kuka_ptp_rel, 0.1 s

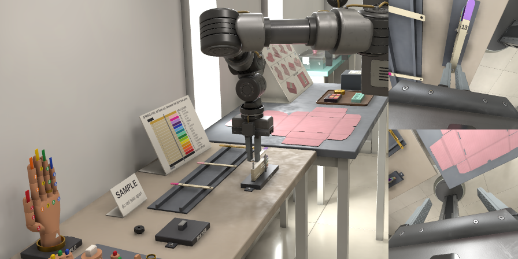R joints 139 17 -124 139 -46 20 -155, 356 -151 296, 0 0 -100, 0 -100 0, 110. L joints 98 47 -123 127 -64 -11 -91, 395 315 85, 0 0 -100, -97 -23 0, 11. Torso joints 764. Camera -532 1737 665, 60 -75 -28, -79 -61 -6

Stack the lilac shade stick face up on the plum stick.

L: PTP_REL {A1 -0.27, A2 -0.02, A3 -0.04, A4 -0.20, A5 0.14, A6 -0.19, A7 -0.19}
L: GRIP(0.3)
